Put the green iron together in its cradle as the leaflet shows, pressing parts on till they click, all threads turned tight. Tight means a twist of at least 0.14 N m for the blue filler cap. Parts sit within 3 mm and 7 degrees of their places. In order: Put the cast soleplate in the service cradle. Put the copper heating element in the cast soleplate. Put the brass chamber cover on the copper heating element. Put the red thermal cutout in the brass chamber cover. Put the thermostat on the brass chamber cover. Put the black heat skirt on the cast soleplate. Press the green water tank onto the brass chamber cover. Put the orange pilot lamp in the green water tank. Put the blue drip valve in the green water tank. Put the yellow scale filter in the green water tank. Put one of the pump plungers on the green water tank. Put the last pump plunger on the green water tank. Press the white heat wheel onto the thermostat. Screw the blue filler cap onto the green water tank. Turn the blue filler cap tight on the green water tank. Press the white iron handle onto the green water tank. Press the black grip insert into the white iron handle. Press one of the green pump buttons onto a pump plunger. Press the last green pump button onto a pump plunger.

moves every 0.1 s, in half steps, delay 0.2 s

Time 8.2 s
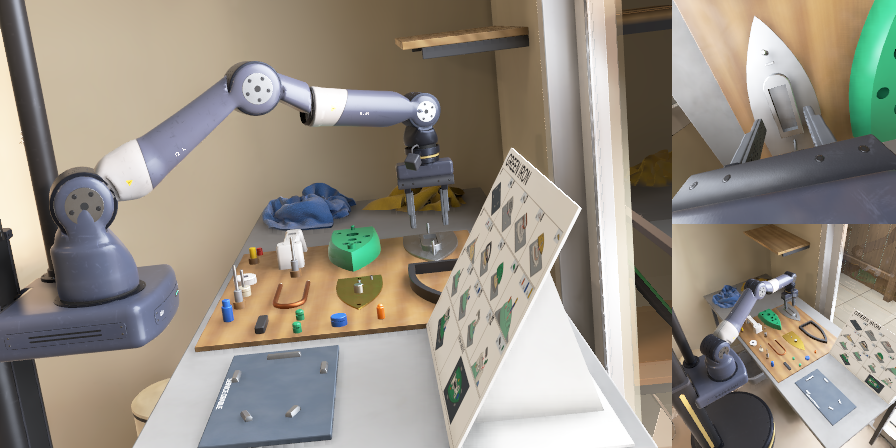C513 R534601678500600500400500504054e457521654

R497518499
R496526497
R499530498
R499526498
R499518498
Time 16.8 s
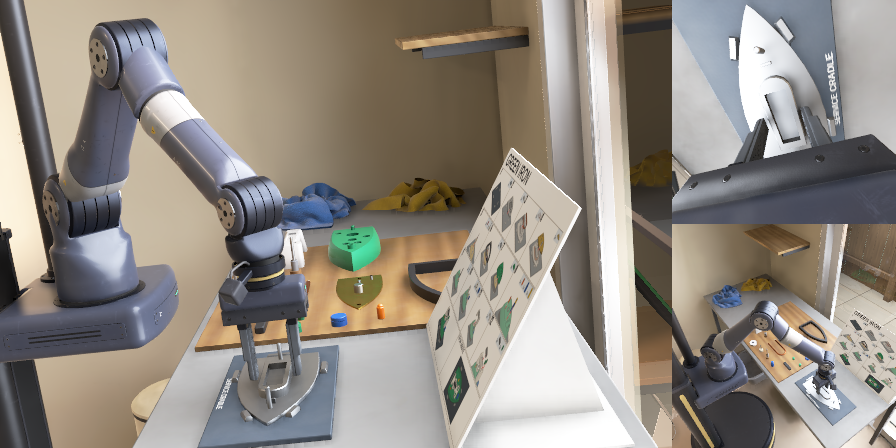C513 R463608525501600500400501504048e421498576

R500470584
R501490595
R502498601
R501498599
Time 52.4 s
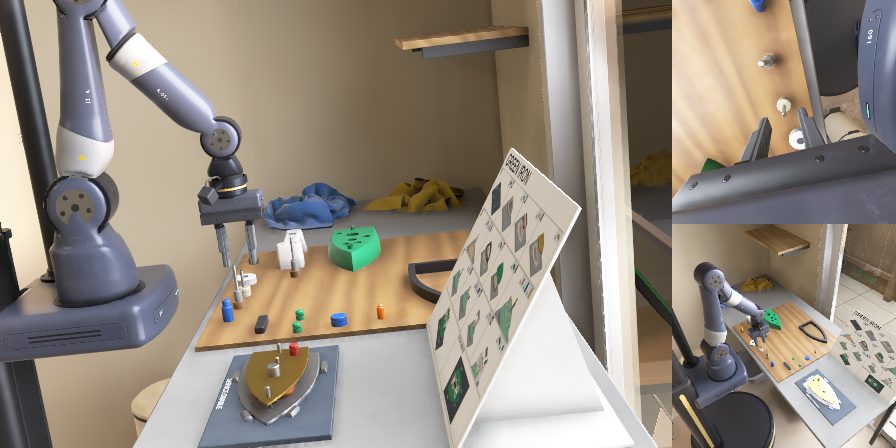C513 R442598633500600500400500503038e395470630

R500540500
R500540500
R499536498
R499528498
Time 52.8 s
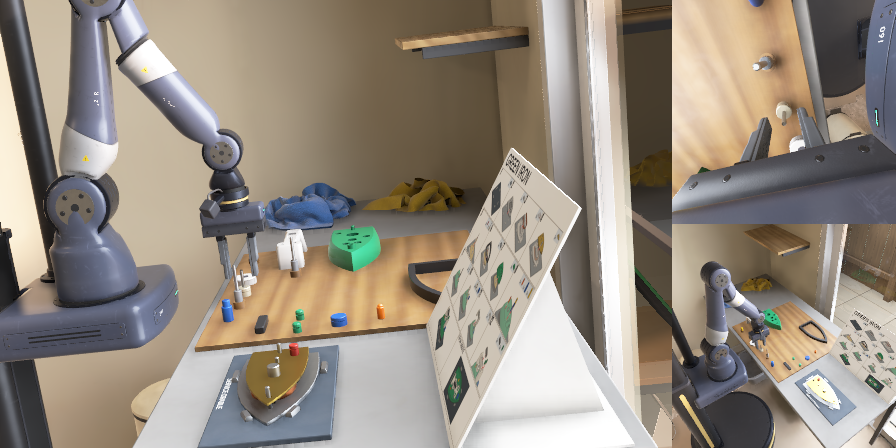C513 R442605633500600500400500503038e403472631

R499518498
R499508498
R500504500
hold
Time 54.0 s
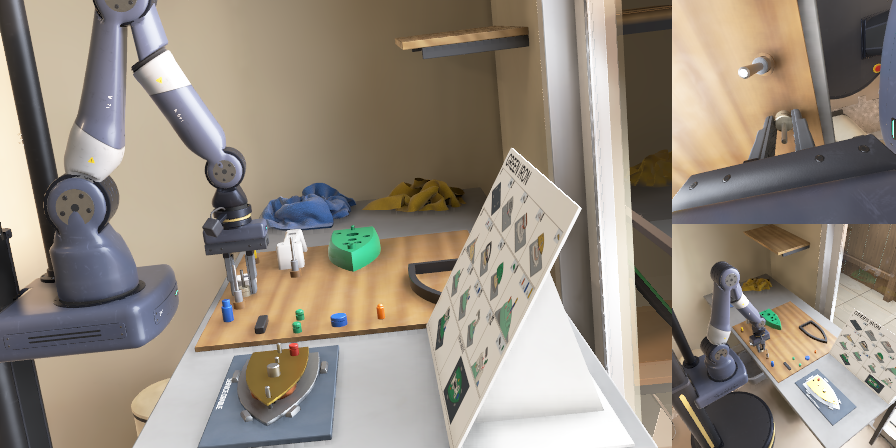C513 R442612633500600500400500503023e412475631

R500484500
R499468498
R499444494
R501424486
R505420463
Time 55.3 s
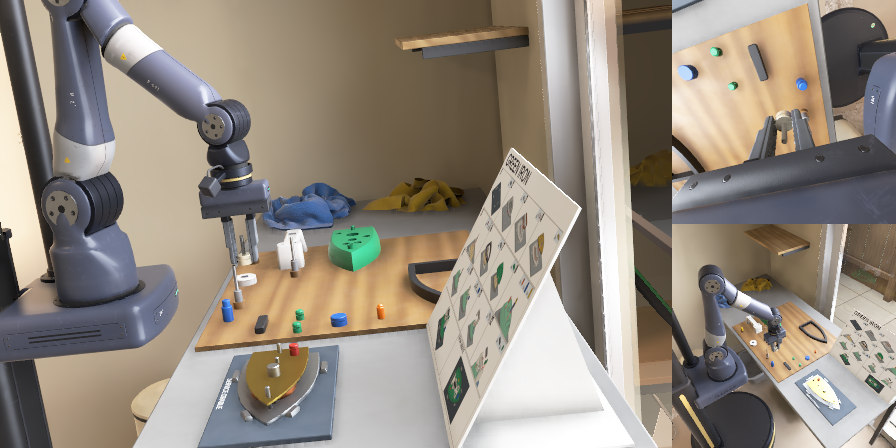C513 R449589600500600501400500504023e394470623

R520502394
R521502396
R522502393
R520502394
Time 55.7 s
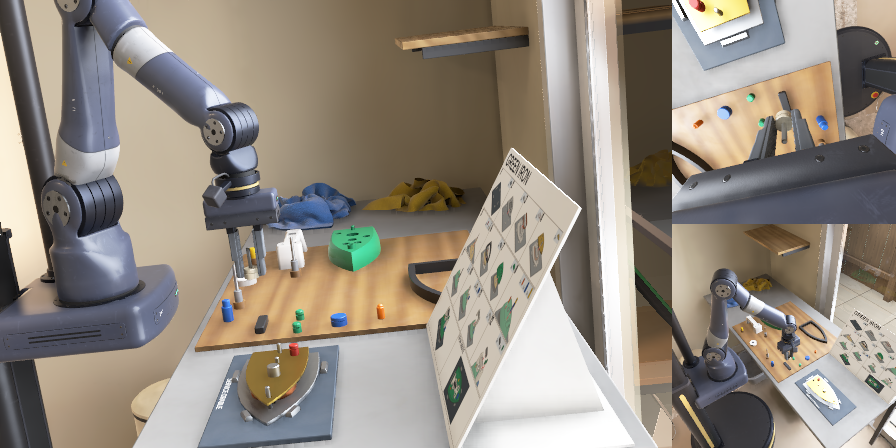C513 R453589577500600501400500504023e402473613

R521504396
R522514397
R521528403
R518548406
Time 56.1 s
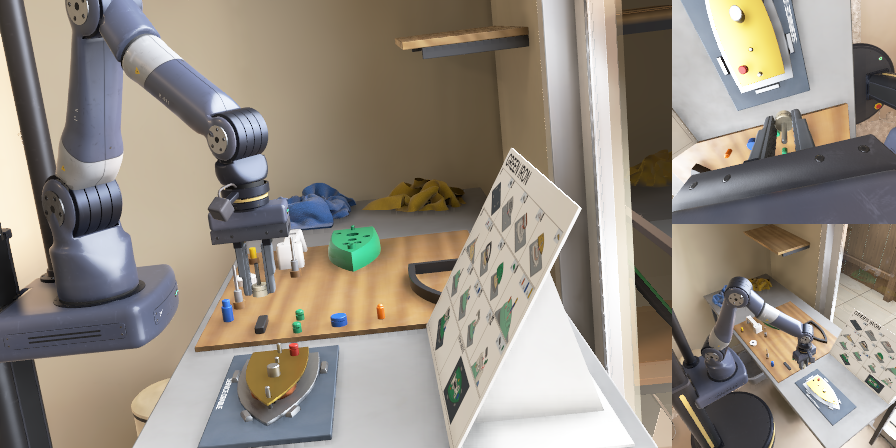C513 R458589554499600500400499504023e409479601

R514558420
R511548444
R506530469
R502514490
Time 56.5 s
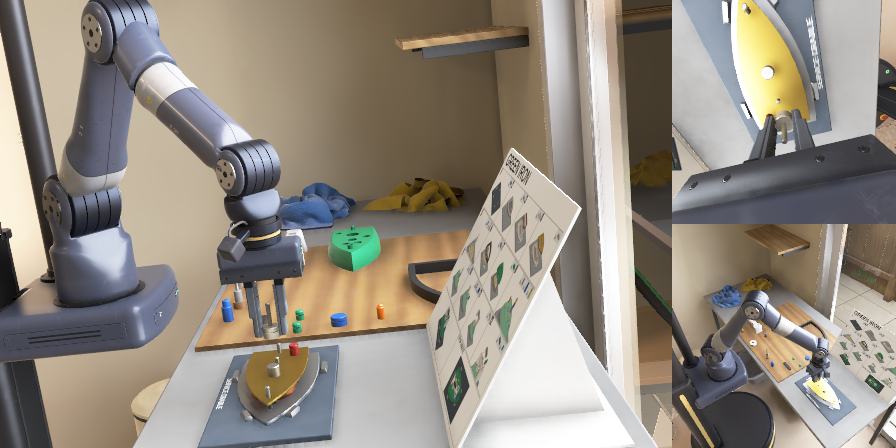C513 R462598536499600501400499503023e417489586

hold
hold
hold
hold
hold
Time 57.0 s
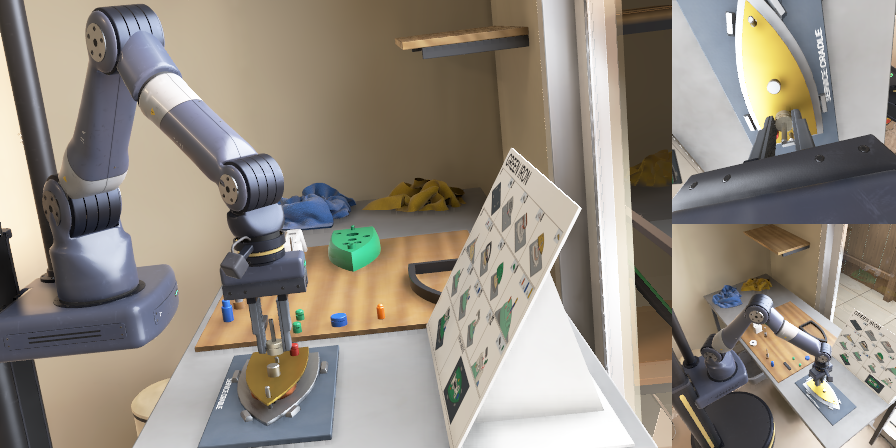C513 R463603532499600500400499504023e419493582

R499498503
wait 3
R498500501
R498504501
R498508501
R500510500
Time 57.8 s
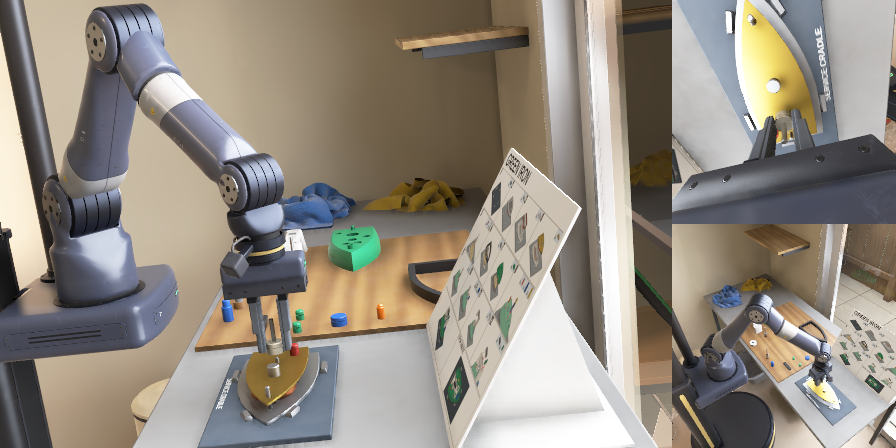C513 R463603532499600500400499504023e419493582

R500510500
R500508500
R498510501
R498508501
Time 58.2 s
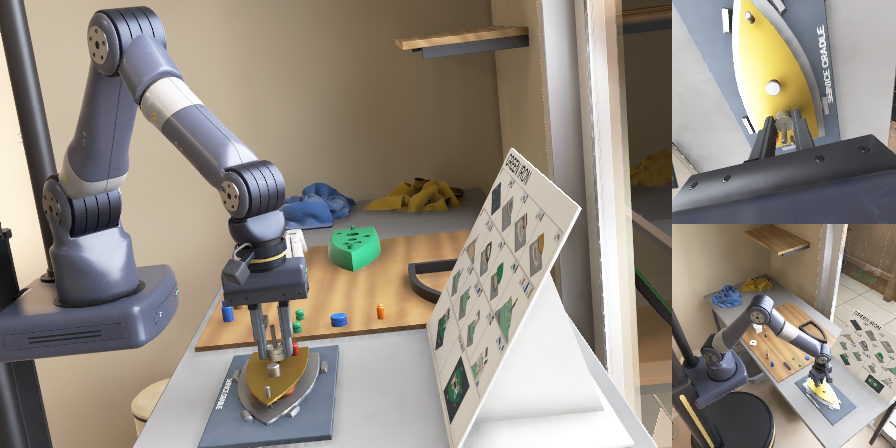C513 R463605532499600500400499504023e420494581

hold
hold
R499500503501500502510
R499500503501500502508
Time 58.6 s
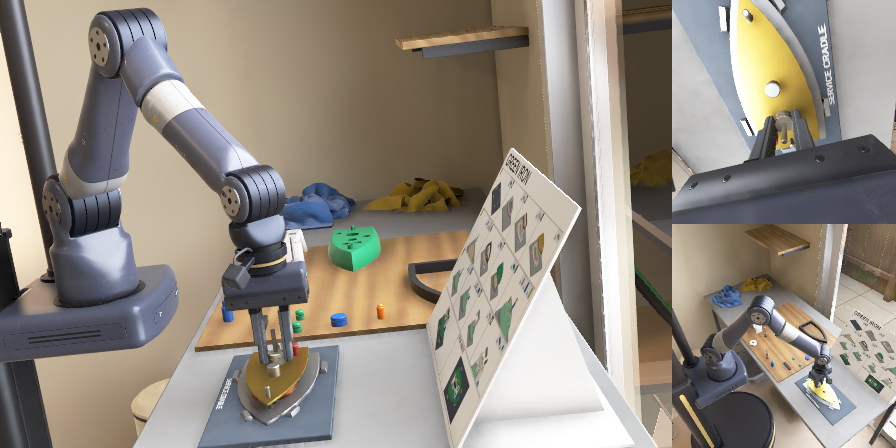C513 R463607532499600500400499504023e420494581

R500500500
hold
R498494501
R498482501
R502464504
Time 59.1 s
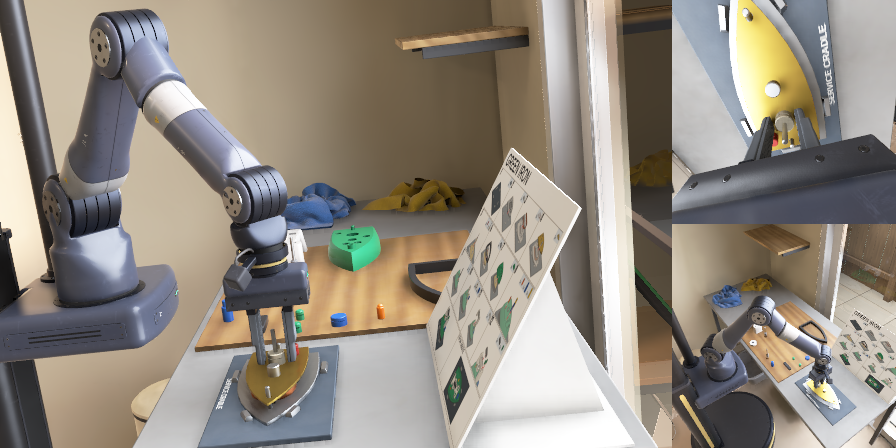C513 R463607532499600500400499503031e421495581

R506442508
R517434518500500500540
R535450540500502500540
R552474559500500500540
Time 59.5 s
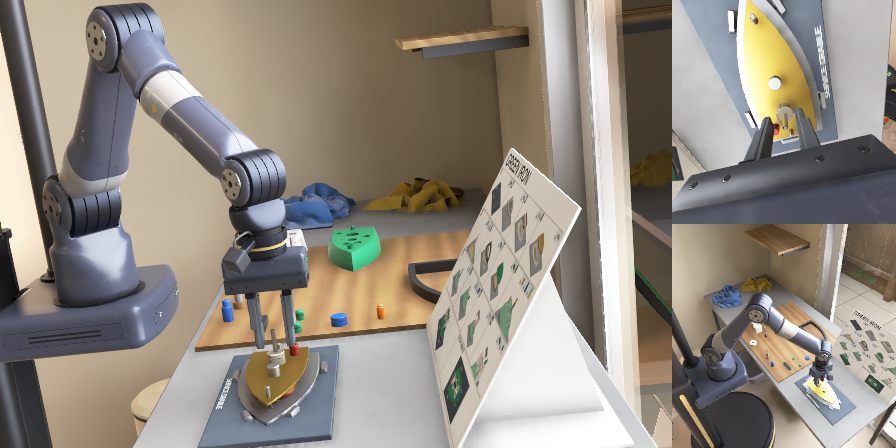C513 R464599533499600500400499504031e419492584

R561490567500500500540
R565498572500500500540
R567500575499500498540
R567500575499500498538
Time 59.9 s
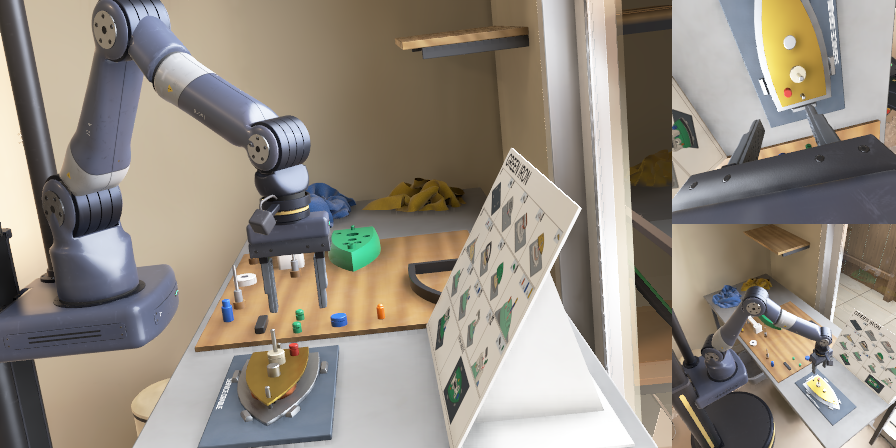C513 R474592544499600500400499504063e421489591

R567498575
R569500574
R568500572
R566500573
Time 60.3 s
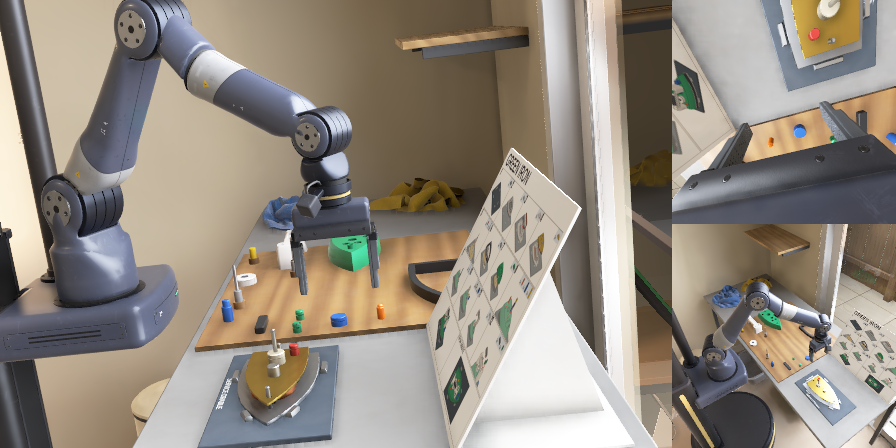C513 R489592560499600499400499504099e428490598

R564498573
R566498573
R565498572
R566504573
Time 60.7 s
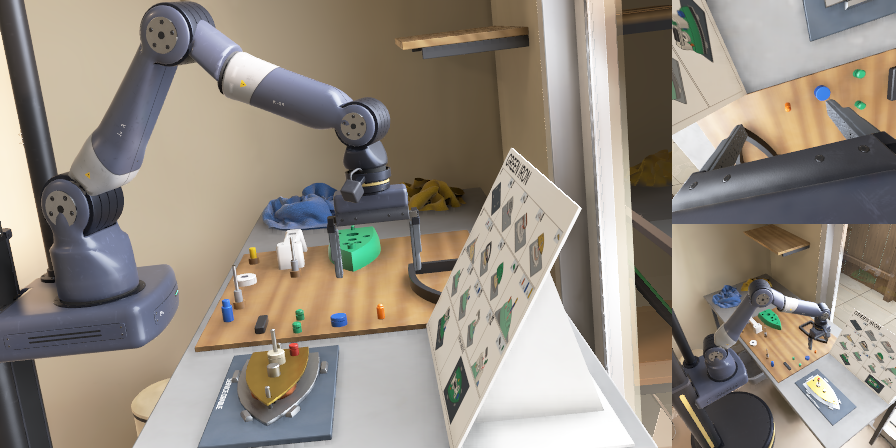C513 R504592577499600499400499504110e436493605

R566516573
R562532569
R558548562
R545550551
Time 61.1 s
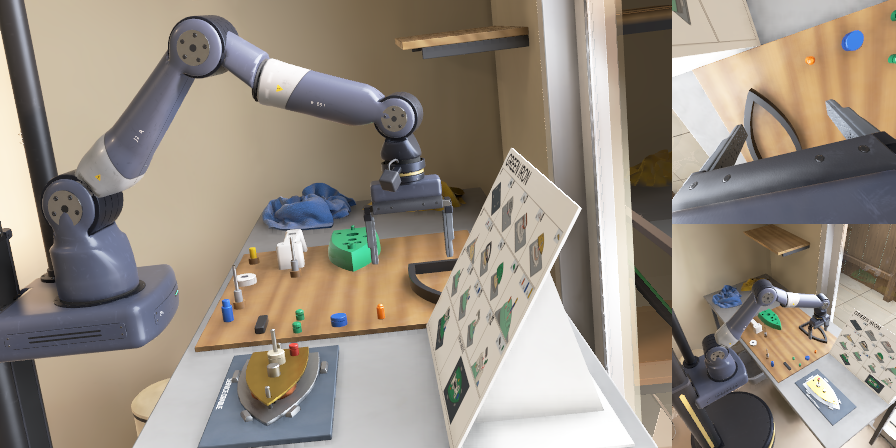C513 R519594593499600499400499504110e445500612

R530538534
R513520516
R503508505
hold
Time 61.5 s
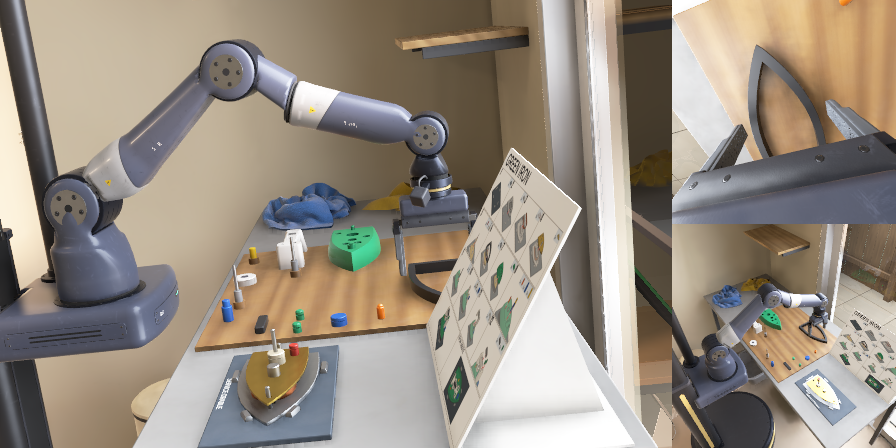C513 R530604604499600499400499504110e454511617

hold
R499498498
R499498498500502500500
R499500498
R499504498
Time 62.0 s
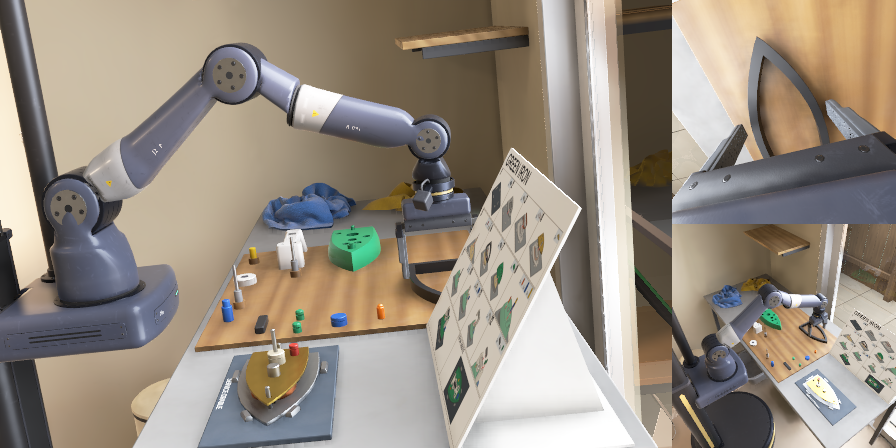C513 R530605605499600499400499504110e455512617

R497510499
R497516499501500497500
R497518499
R497516499500500500500
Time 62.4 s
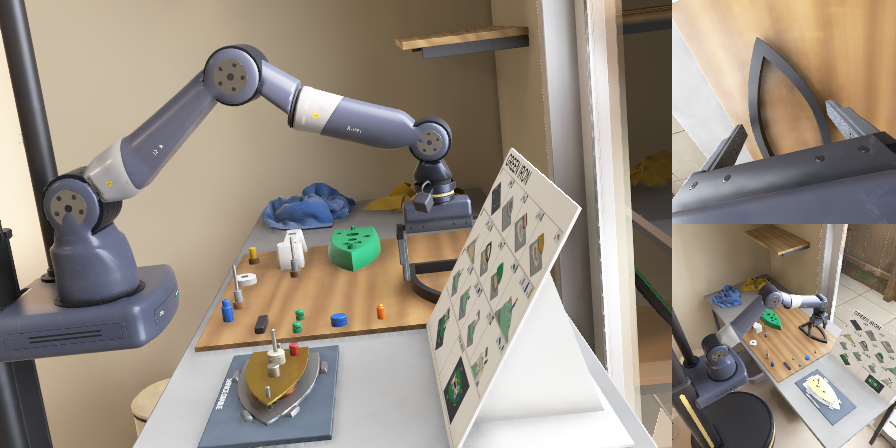C513 R531606605499600499400499505110e455512617

R498516501
R500510500
R499504498
R497502499
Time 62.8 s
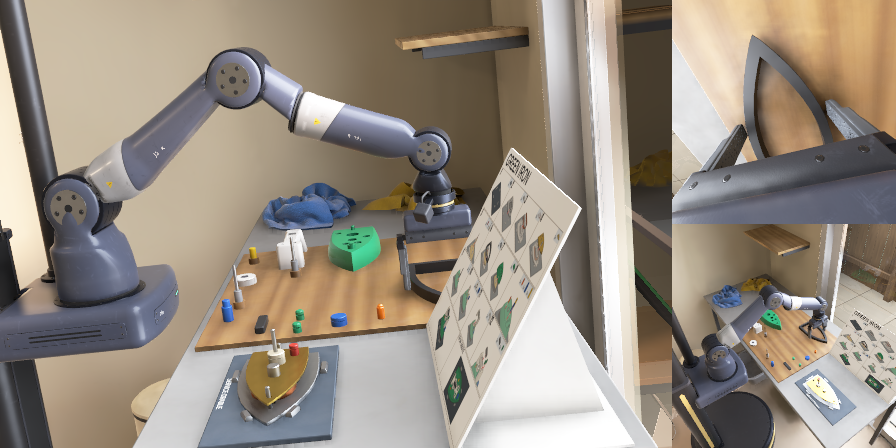C513 R531610605500600500400500505110e456514617

hold
hold
R500498500500500500481
hold
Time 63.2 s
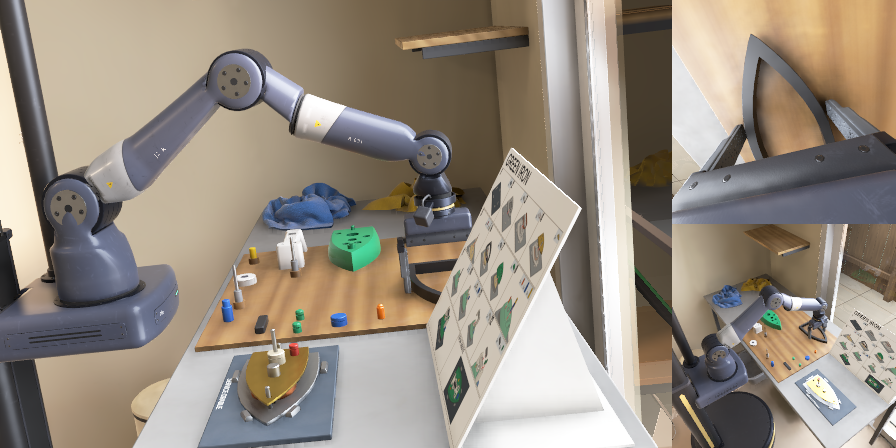C513 R531611605500600500400500505110e456514617

hold
R497498499
hold
R497486499
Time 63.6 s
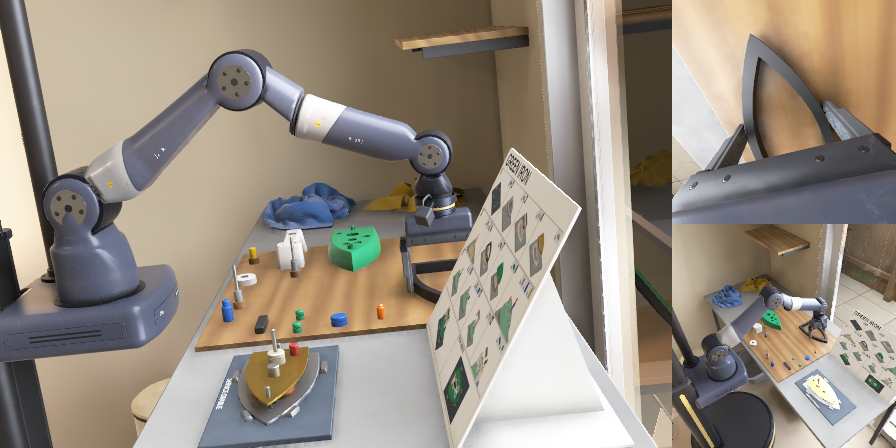C513 R531611605500600499400500505102e456515617

R497472499
R497448499
R500426500
R497414499
R496412497
